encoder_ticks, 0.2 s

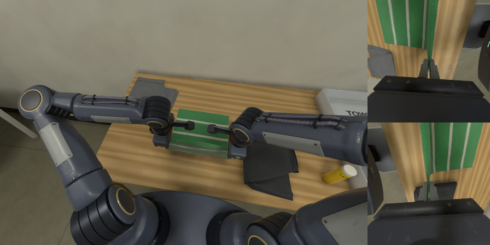R joints -23 13 2 131 -38 41 -34, 340 -124 217, 19 -1 -98, 98 -3 19, 5. L joints 38 59 91 129 -77 91 -5, 348 116 218, 19 -1 -98, -98 3 -19, 4. Torso joints 576. Base. Head 8 55. Camera 44 11 779, 57 8 -82, 14 -99 0
1783,2200,2076,3535,1616,2516,1656,5,2480,2720,3078,3518,1171,3078,1993,4,576,0,0,2048,2139,2673

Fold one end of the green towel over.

1791,2241,2063,3551,1602,2477,1677,4,2481,2757,3039,3529,1142,3071,1998,4,578,0,0,2048,2137,2673
